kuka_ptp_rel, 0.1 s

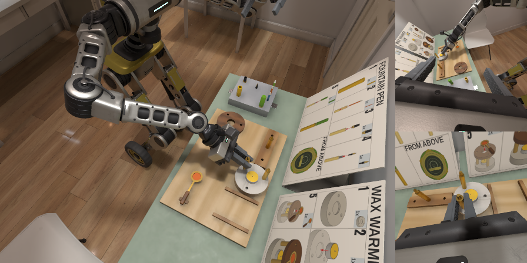R joints 94 52 -112 92 -139 26 61, 638 -243 83, 80 21 -56, 26 -97 0, 13. L joints 58 37 -15 104 -71 90 -54, 429 122 321, 8 -91 -41, -89 12 -43, 110. Torso joints 313. Camera 715 -628 747, -33 48 -82, 81 58 2

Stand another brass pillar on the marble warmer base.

R: PTP_REL {A1 -0.54, A2 -0.08, A3 0.23, A4 -0.25, A5 -0.49, A6 -0.16, A7 0.24}
R: GRIP(0.0)
